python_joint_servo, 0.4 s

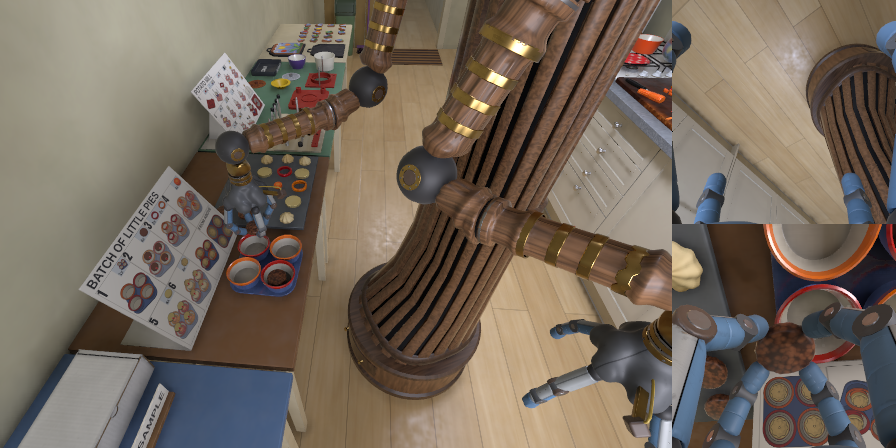R joints -1 7 -11 82 1 -89 -3, 581 -148 92, 0 -1 -100, 97 25 -1, 49, tips 0 -33 179, 36 0 178, 0 35 178, -35 0 178. L joints -23 26 128 120 -20 -103 53, 111 589 223, 0 0 -100, 97 -25 0, 195, tips 0 110 179, 110 0 179, 0 -110 179, -110 0 179. Torso joints 707. Base. Camera 580 623 841, -23 -66 -72, -94 34 -1
right.servo_j([-0.026, 0.126, -0.185, 1.425, 0.016, -1.552, -0.047])
right.gripper.move(0.049)
right.move_thumb(0.000, -0.033, 0.179)
right.move_index(0.036, 0.000, 0.178)
right.move_middle(0.000, 0.035, 0.178)
right.move_ring(-0.035, 0.000, 0.178)
left.servo_j([-0.402, 0.451, 2.232, 2.102, -0.356, -1.799, 0.922])
left.gripper.move(0.195)
left.move_thumb(0.000, 0.110, 0.179)
left.move_index(0.110, 0.000, 0.179)
left.move_middle(0.000, -0.110, 0.179)
left.move_ring(-0.110, 0.000, 0.179)
torso.move(0.707)
base.move(0.000, 0.000, 0.000)

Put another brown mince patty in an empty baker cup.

right.servo_j([-0.138, 0.270, -0.235, 1.240, 0.059, -1.501, 0.104])
right.gripper.move(0.034)
right.move_thumb(0.000, -0.029, 0.177)
right.move_index(0.030, 0.000, 0.176)
right.move_middle(0.000, 0.029, 0.176)
right.move_ring(-0.029, 0.000, 0.176)
left.servo_j([-0.401, 0.450, 2.232, 2.102, -0.355, -1.800, 0.922])
